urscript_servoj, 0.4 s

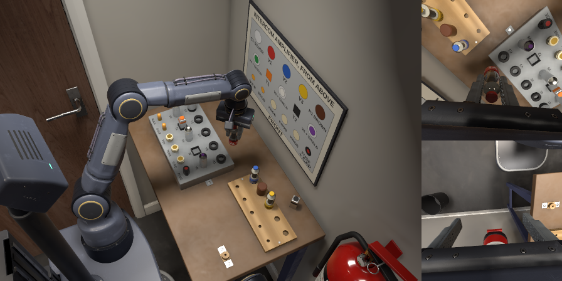R joints -19 -7 -18 107 -22 80 4, 329 -300 222, 0 1 -100, -3 100 1, 110. L joints -11 32 -10 68 -15 82 51, 546 246 198, 0 0 -100, -72 69 0, 28. Torso joints 495. Camera 166 -464 1224, 23 56 -80, 92 -39 0
servoj([-0.3394, -0.1264, -0.3182, 1.8755, -0.3903, 1.4016, 0.0644]) # right
rq_move(0) # right
servoj([-0.1850, 0.5572, -0.1780, 1.1815, -0.2594, 1.4234, 0.8831]) # left
rq_move(191) # left
set_torso([0.495])

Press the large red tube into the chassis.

servoj([0.0017, 0.5039, -0.2144, 1.2279, -0.2486, 1.3556, 0.6694]) # left
rq_move(255) # left
